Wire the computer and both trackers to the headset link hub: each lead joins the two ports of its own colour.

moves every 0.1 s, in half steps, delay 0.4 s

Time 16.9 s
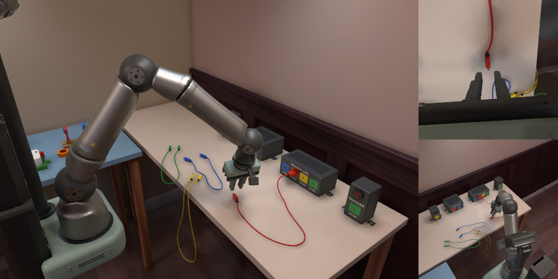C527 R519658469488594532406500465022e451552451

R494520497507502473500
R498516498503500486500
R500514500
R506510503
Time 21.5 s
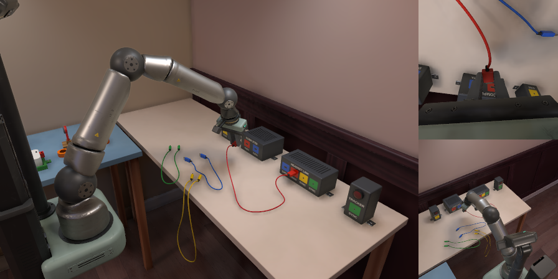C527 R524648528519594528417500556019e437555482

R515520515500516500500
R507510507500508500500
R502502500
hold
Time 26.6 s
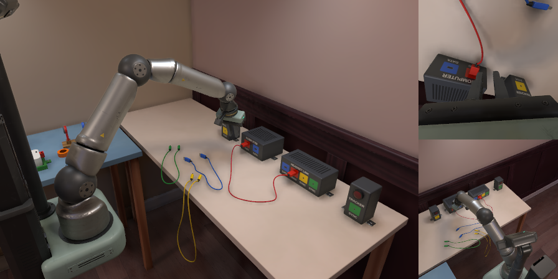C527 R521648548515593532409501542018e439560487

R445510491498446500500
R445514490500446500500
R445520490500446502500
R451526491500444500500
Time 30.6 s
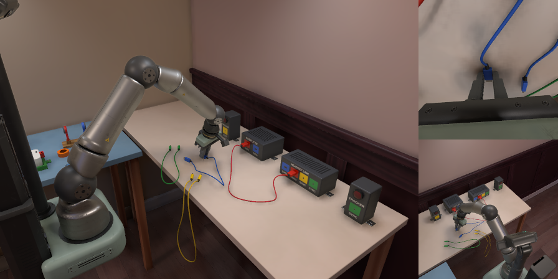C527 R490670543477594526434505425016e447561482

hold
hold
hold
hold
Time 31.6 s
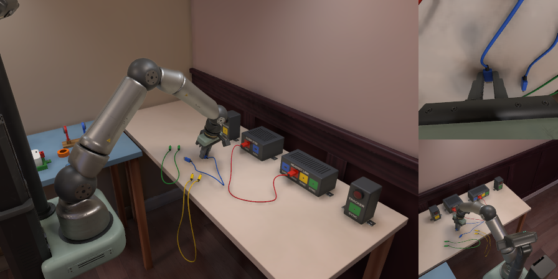C527 R490671543474594523433500426016e447562483

R539454485500552500500
R550462483500554500500
R556472482502554500500
R558480483502554500500
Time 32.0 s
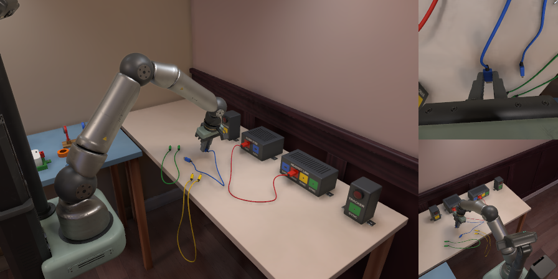C527 R492660542479594527421500439015e442557481

R563488481500556500500
R562496483500554500500
R564502486500554500500e502510521
R565506488500554498500
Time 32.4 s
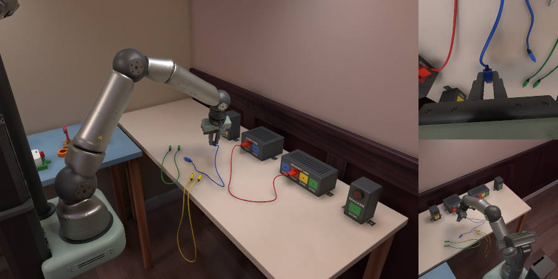C527 R502652539491594534403500476015e439554477

R563514492500554498500
R562518494500554500500
R559524499500554500500
R556530505500552498500
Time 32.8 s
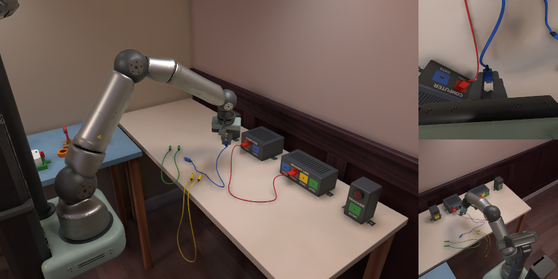C527 R514650535504594535401499513015e440555479

R547530509500548498500
R535526509500544500500
R521518508500534500500
R513514507500522498500
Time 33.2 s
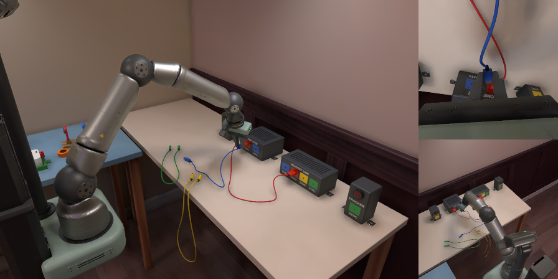C527 R530654534519594529418499557015e443561486

R506508503500512498500
hold
hold
hold
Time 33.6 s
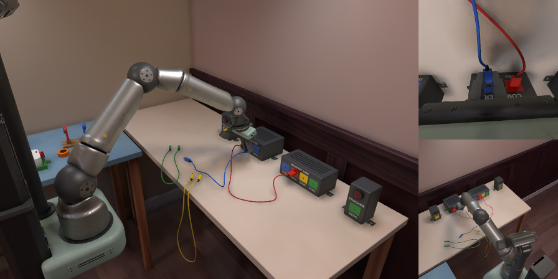C527 R538660536528594521440500580015e444568495

R507500505
R513500509500498502500
R513502509
R511500506
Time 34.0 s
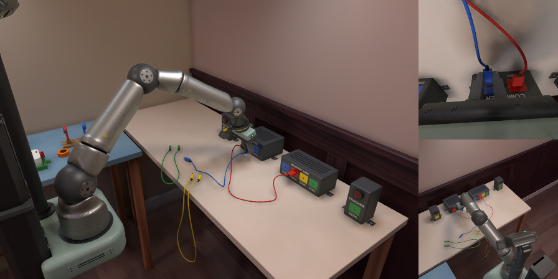C527 R539661536530593520445500583015e443570497

R511500506
R511500508
R511500508
R514500511500500498500
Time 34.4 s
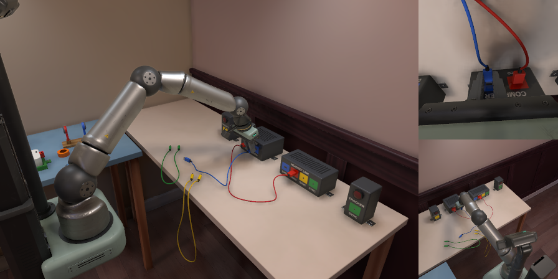C527 R541661538529594520444500583015e445572497

R516500511
R518500512
R518502512
R518502514
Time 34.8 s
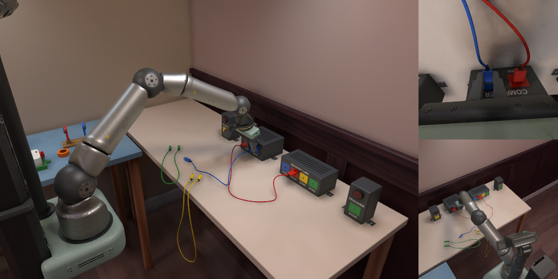C527 R543661539528594519444500583015e447574498

R518502514
hold
R516502511
hold
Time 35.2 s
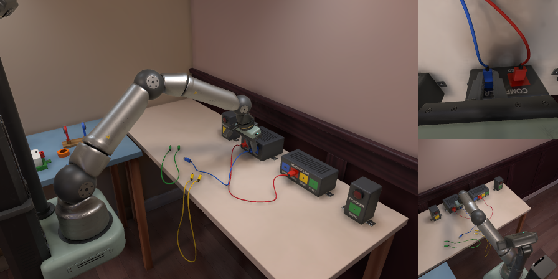C527 R543661539527594519444500583015e448575498

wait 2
R516500511
R518500512
hold
R515500509e497504506
R509502506
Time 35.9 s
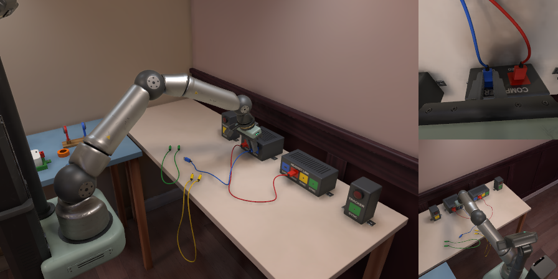C527 R544661539527594519444500583015e448575498

R504500503
R500500500
R498500500
hold
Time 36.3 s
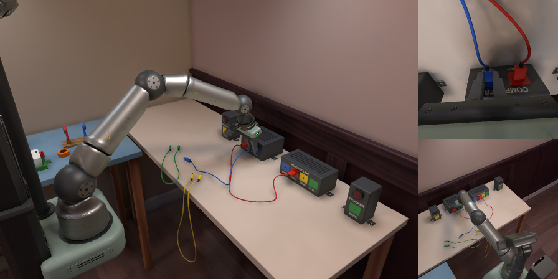C527 R544661539527595519444500583015e448576499

hold
R498500500500500500512
hold
hold
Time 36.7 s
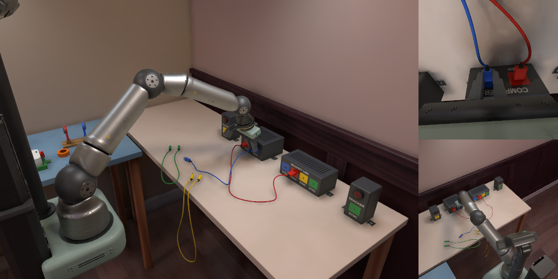C527 R544661539529594520444500583015e447574499

hold
R498492498
R497478495
R491464496500494500491
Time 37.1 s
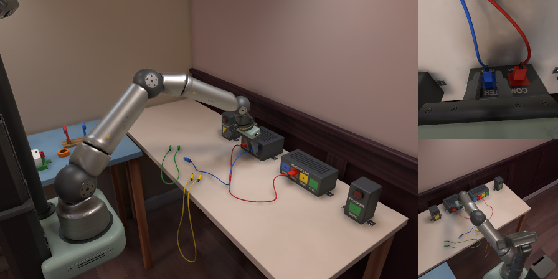C527 R543661539529593520444500583027e447574499

R482454499500482500500
R466450498500468500500
R446450496500454500500
R429458497500444502500
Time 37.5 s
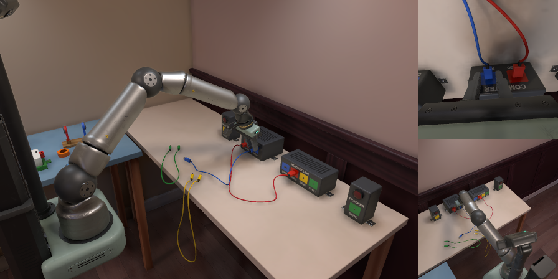C527 R543658539529594520444500583027e446573498

R421470497498442502500
R417480496500444500500
R415486498500444500500
R415492496498444502500e475472469
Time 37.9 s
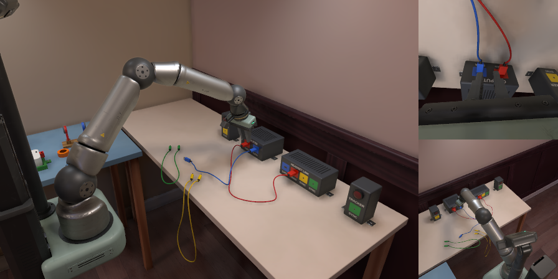C527 R533647538523593528422500563018e442564491

R415498496498442502500e477476473
R413502496500442502500e481478474
R416506494500444500500e482482476
R415512496500444500500
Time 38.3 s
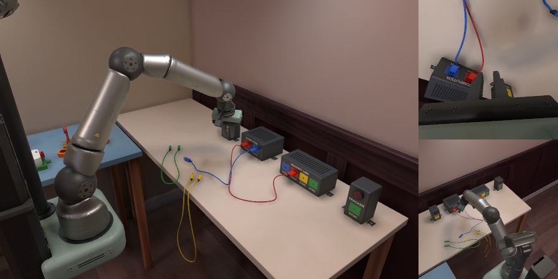C527 R515643537509594534403501524018e436553480

R417518496500444502500
R419526497500444502500
R423534496498442500500
R436540496498444500500
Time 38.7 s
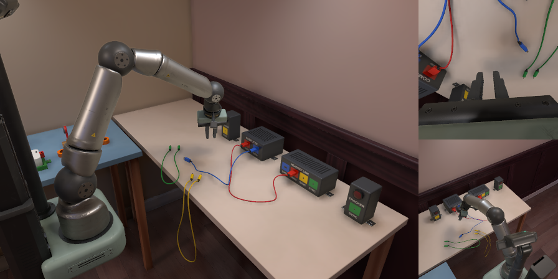C527 R496644536494594534402501480018e431548474

R454544497500450500500
R472540499500460500500
R488530500500472500500
R498518500500484500500
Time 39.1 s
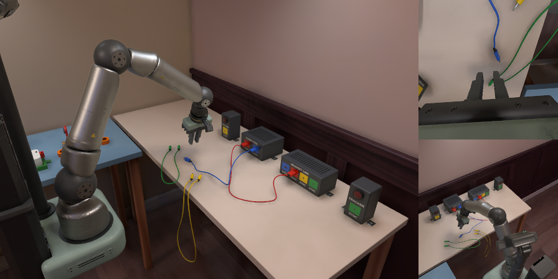C527 R478650535480594527420500440018e429547472

R500506500
hold
hold
hold
